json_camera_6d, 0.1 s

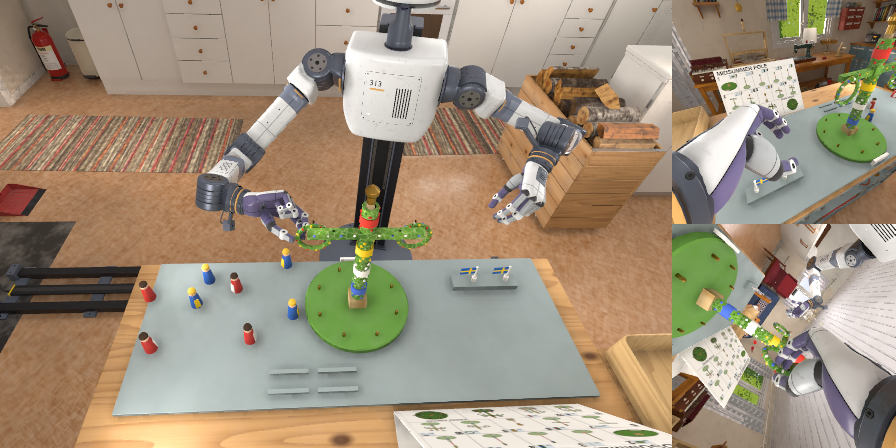R -88 23 844, 59 65 -49, 80 -38 46, 12, tips 16 33 125, 24 61 125, 7 60 126, -10 43 56, -22 42 51. L 390 -33 928, -62 63 47, 5 -57 82, 40, tips 15 -19 124, 24 -75 125, 7 -74 125, -10 -41 66, -22 -39 60. Base. Camera 891, 4 -69 -72
{"right": {"position": [-0.088, 0.023, 0.844], "rotation": [-0.113, 0.665, 0.738, 0.803, -0.376, 0.462], "gripper": 0.012, "thumb": [0.016, 0.033, 0.125], "index": [0.024, 0.061, 0.125], "middle": [0.007, 0.060, 0.126], "ring": [-0.010, 0.043, 0.056], "little": [-0.022, 0.042, 0.051]}, "left": {"position": [0.390, -0.033, 0.928], "rotation": [-0.783, -0.528, -0.328, 0.045, -0.574, 0.818], "gripper": 0.040, "thumb": [0.015, -0.019, 0.124], "index": [0.024, -0.075, 0.125], "middle": [0.007, -0.074, 0.125], "ring": [-0.010, -0.041, 0.066], "little": [-0.022, -0.039, 0.060]}, "base": [0.000, 0.000, 0.000]}

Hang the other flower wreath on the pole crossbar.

{"right": {"position": [-0.089, 0.023, 0.844], "rotation": [-0.113, 0.665, 0.738, 0.803, -0.376, 0.462], "gripper": 0.028, "thumb": [0.016, 0.025, 0.125], "index": [0.024, 0.068, 0.125], "middle": [0.007, 0.069, 0.126], "ring": [-0.010, 0.039, 0.060], "little": [-0.021, 0.040, 0.056]}, "left": {"position": [0.390, -0.033, 0.928], "rotation": [-0.783, -0.528, -0.327, 0.045, -0.574, 0.818], "gripper": 0.041, "thumb": [0.015, -0.019, 0.124], "index": [0.024, -0.075, 0.125], "middle": [0.006, -0.075, 0.125], "ring": [-0.010, -0.041, 0.066], "little": [-0.022, -0.039, 0.060]}, "base": [0.000, 0.000, 0.000]}
